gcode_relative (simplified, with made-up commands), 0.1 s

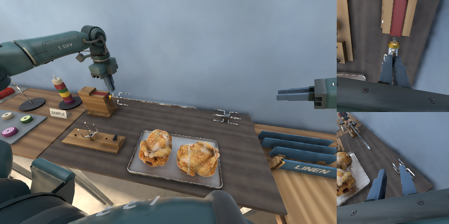R 585 -211 227, 30 84 -46, 94 -34 0, 26. L 504 450 165, 1 1 -100, 100 5 1, 5. Base. Camera 108 28 476, 70 25 -67, 34 -94 0

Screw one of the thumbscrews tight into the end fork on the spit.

T2 G91 G1 X-0.4 Y0.9 Z0.1 A0.0 B0.0 C0.0 S15.0
